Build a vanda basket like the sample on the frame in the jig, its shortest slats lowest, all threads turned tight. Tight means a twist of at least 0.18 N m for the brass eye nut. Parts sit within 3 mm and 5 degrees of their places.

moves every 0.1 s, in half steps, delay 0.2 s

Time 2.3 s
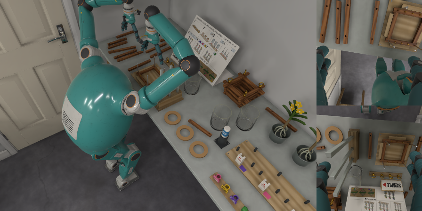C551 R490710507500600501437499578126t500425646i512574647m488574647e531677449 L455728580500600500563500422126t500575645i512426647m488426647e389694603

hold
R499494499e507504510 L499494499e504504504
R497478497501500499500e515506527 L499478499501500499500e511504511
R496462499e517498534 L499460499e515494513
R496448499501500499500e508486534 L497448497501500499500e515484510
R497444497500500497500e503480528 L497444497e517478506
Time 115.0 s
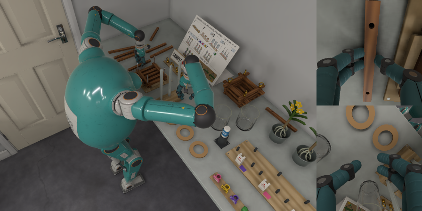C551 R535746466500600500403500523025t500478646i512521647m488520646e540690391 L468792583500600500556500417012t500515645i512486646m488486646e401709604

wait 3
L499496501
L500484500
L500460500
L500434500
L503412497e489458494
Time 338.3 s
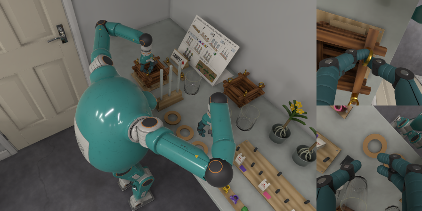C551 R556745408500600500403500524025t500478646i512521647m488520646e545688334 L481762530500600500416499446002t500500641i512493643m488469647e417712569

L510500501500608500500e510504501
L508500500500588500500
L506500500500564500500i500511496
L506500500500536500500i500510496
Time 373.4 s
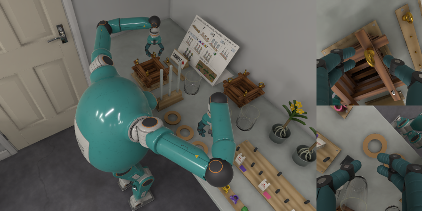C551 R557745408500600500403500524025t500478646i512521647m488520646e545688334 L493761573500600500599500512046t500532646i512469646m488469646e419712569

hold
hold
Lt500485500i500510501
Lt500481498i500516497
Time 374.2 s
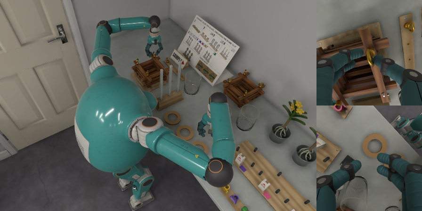C551 R556745408500600500403500524025t500478646i512521647m488520646e545688334 L493761573500600500598500520017t500512644i512487643m488469646e419712569

Lt500483494i500513496
Lt500484494i500513495
Lt500483493i500514494
Lt500483492
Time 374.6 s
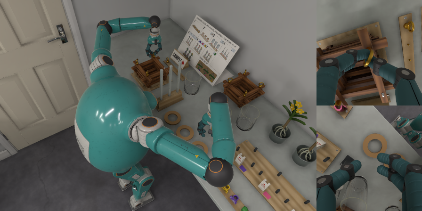C551 R557745408500600500403500524025t500478646i512521647m488520646e545688334 L493761573500600500598500520003t500501642i512494643m488469646e419712569

Lt500484490
Lt500485489
L494502500501504501500
L494502500501522501500
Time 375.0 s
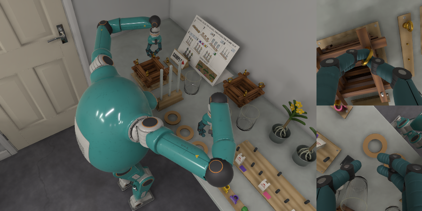C551 R557745408500600500403500524025t500478646i512521647m488520646e545688334 L493761573500600500598500520001t500500643i512494643m488469646e419712569

L494502500500544500500
L493500501500570500500e493492499
L491500503500592500500
L491500506500602500500
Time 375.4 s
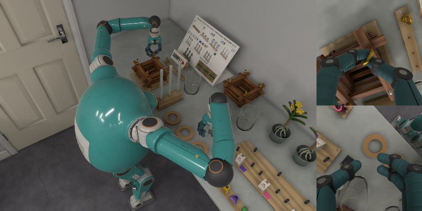C551 R557745408500600500403500524025t500478646i512521647m488520646e545688334 L493761572500600500599500489001t500500642i512494643m488469646e419712569

L493500507500604500500
L494500508500604500500
L496500510500606500500
L499500510500604500500
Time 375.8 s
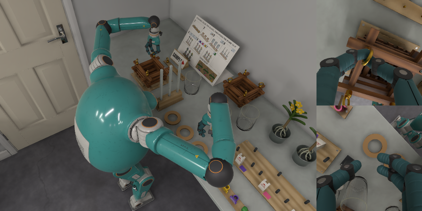C551 R556745408500600500403500524025t500478646i512521647m488520646e545688334 L492761573500600500564500423001t500500642i512494643m488469646e418712569

L500502508500604500500
L501502510500604500500
L501500510500604500500
L503500511499604499500
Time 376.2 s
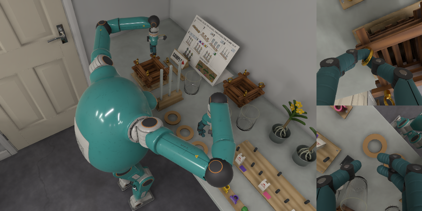C551 R556745408500600500403500524025t500478646i512521647m488520646e545688334 L492761573500600500492500400001t500500642i512494643m488469646e418712569

L504500510499604499500
L506500509500604497500
L507502504501602499500
L507502504501584499500
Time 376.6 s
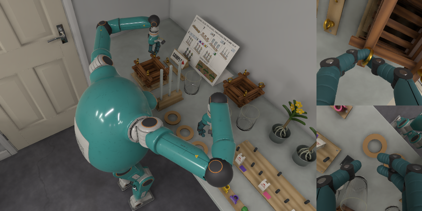C551 R556745408500600500403500524025t500478646i512521647m488520646e545688334 L492761574500600499425499434001t500500642i512494643m488469646e418713569

L507500501499560499500
L506500500499534499500
hold
hold
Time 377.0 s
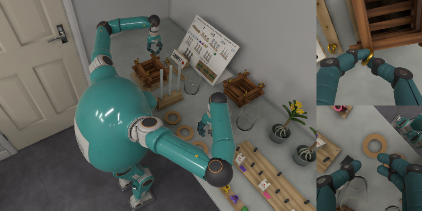C551 R556745408500600500403500524025t500478646i512521647m488520646e545688334 L492761575500600500403500474001t500500642i512494643m488469646e419713569

Lt500500498i500498502
Lt500513501i500486503
L506500500t500511499
Lt500510498i500487502
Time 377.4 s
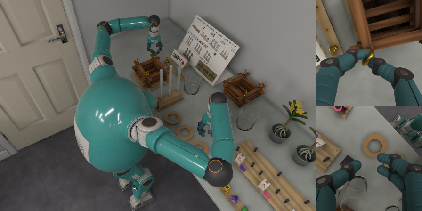C551 R556745408500600500403500524025t500478646i512521647m488520646e545688334 L492761575500600500403500475007t500504642i512491644m488469646e419713569

Lt500516501i500486501
Lt500520504i500488501
hold
Lt500509502
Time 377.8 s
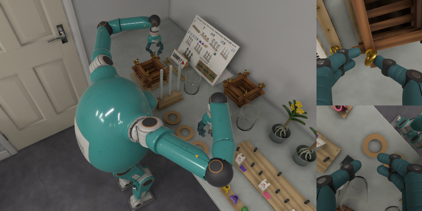C551 R556745408500600500403500524025t500478646i512521647m488520646e545688334 L493761575500600500403500475034t500522643i512473646m488469646e419713569

Lt500504501i500498500
hold
hold
L500500500500478500500
L497500500501450501500
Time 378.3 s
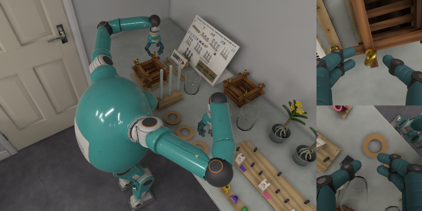C551 R556745408500600500403500524025t500478646i512521647m488520646e545688334 L493761575500600500403500475046t500532646i512469647m488469646e419713569

L496500499501422501500
L496500499500402500500
L497500497500392500500
L497500497500388500500
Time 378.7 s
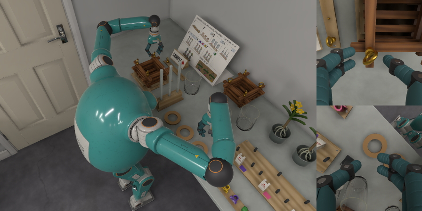C551 R556745408500600500403500524025t500478646i512521647m488520646e545688334 L492761575500600500423500436046t500532646i512469647m488469646e418713569

L499500496500388500500e497490500
L499500496501390501500
L499500496501390501500
L500500497500390500500
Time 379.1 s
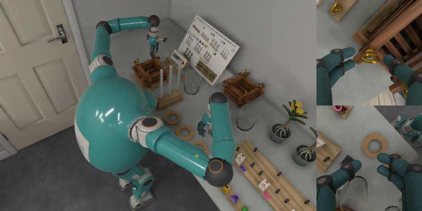C551 R556745408500600500403500524025t500478646i512521647m488520646e545688334 L492761574500600500495500400046t500532646i512469647m488469646e418712569

L501500496500390500500
L501500496501388501500
L503500497501390501500
L504500499501390499500
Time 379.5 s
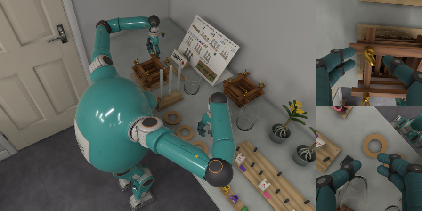C551 R556745408500600500403500524025t500478646i512521647m488520646e545688334 L492761573500600500570500429046t500532646i512469647m488469646e418712569

L504500499501390499500
L504500499501388501500
L504500499501390501500
L506500500500390500500
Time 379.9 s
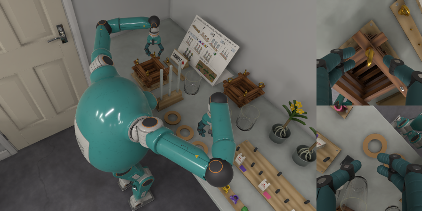C551 R556745408500600500403500524025t500478646i512521647m488520646e545688334 L492761573500600500600500503046t500532646i512469647m488469646e419712569

L504500501500388500500
L503500503500388500500
L503500503500390500500e503492500
L503500503501390501500
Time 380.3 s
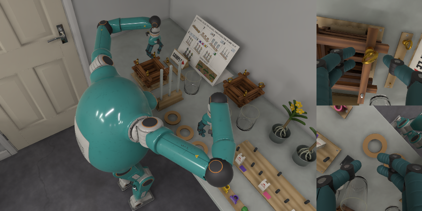C551 R556745408500600500403500524025t500478646i512521647m488520646e545688334 L493761573500600500565500576046t500532646i512469647m488469646e419712569

L501500504501390501500
L501500504500390500500
L499500504500388500500
L499500504500392500500
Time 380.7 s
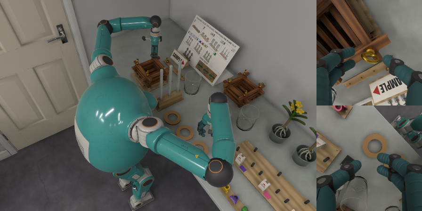C551 R556745408500600500403500524025t500478646i512521647m488520646e545688334 L494761574500600500488500599046t500532646i512469647m488469646e420711569

L499500504500412500500
L499500501501436501500
L499500501501466501500
L500500500500490500500
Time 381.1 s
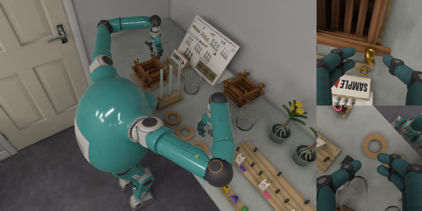C551 R556745408500600500403500524025t500478646i512521647m488520646e545688334 L494761574500600500426500567046t500532646i512469647m488469646e420711569

hold
hold
Lt500489500i500510500
Lt500482498i500514498
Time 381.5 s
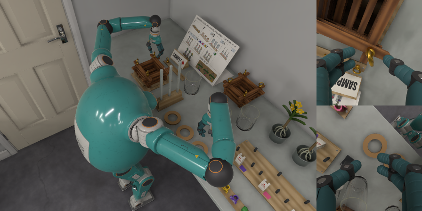C551 R556745408500600500403500524025t500478646i512521647m488520646e545688334 L494761574500600500420500560046t500532646i512469647m488469646e420711569

Lt500481497i500517496
Lt500481495i500516495
Lt500482495i500515496
Lt500482494i500513496
